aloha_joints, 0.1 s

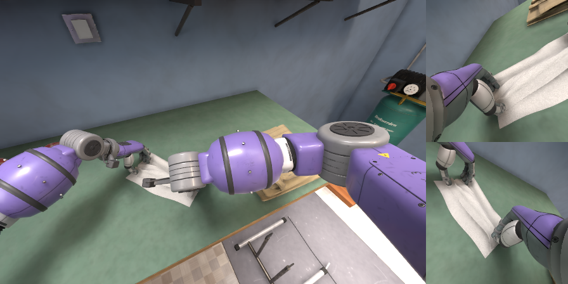R joints 102 17 -99 106 39 -84 100, 476 41 31, -7 4 -100, 99 -7 -8, 0, tips 14 49 121, 21 54 126, 3 54 126, -13 48 122. L joints 71 45 -47 85 61 -54 -4, 599 221 16, 2 -1 -100, -86 50 -2, 40, tips 15 -22 124, 21 -77 125, 4 -76 125, -12 -77 122. Torso joints 409. Base. Head -5 42. Camera 177 -8 496, 74 -6 -67, -9 -100 0
[1.231, 0.783, -0.814, 1.485, 1.060, -0.946, -0.069, 0.41, 0.015, -0.022, 0.124, 0.021, -0.077, 0.125, 0.004, -0.076, 0.125, -0.012, -0.077, 0.122, 1.783, 0.304, -1.724, 1.849, 0.677, -1.466, 1.744, 0.00, 0.014, 0.049, 0.121, 0.021, 0.054, 0.126, 0.003, 0.054, 0.126, -0.013, 0.048, 0.122, 0.409, 0.000, 0.000, 0.000, -0.087, 0.735]

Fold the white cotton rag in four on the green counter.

[1.222, 0.789, -0.814, 1.486, 1.064, -0.940, -0.073, 0.60, 0.015, -0.009, 0.125, 0.021, -0.080, 0.125, 0.004, -0.080, 0.126, -0.013, -0.078, 0.122, 1.779, 0.302, -1.713, 1.854, 0.693, -1.469, 1.745, 0.00, 0.018, 0.064, 0.113, 0.020, 0.039, 0.119, 0.005, 0.045, 0.121, -0.013, 0.048, 0.122, 0.409, 0.000, 0.000, 0.000, -0.088, 0.734]
